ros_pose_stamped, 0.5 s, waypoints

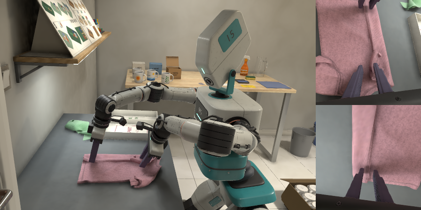R 603 43 33, 23 -12 -97, 4 99 -11, 26. L 392 78 35, 30 -42 -86, -4 -90 43, 30. Base. Camera 451 1064 632, -10 -94 -33, -99 9 5
right_pose: {position: {x: 0.6027, y: 0.0427, z: 0.0328}, orientation: {x: 0.015, y: 0.991, z: -0.059, w: 0.115}}
right_gripper: {position: 0.0264}
left_pose: {position: {x: 0.3921, y: 0.0778, z: 0.0351}, orientation: {x: 0.964, y: 0.013, z: 0.150, w: 0.219}}
left_gripper: {position: 0.0302}
base: {forward: 0.0000, left: 0.0000, turn_left: 0.000}

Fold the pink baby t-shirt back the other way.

right_pose: {position: {x: 0.5790, y: 0.0552, z: 0.0865}, orientation: {x: 0.158, y: 0.977, z: 0.083, w: 0.114}}
left_pose: {position: {x: 0.4084, y: 0.1439, z: 0.0956}, orientation: {x: 0.975, y: 0.003, z: 0.136, w: 0.174}}
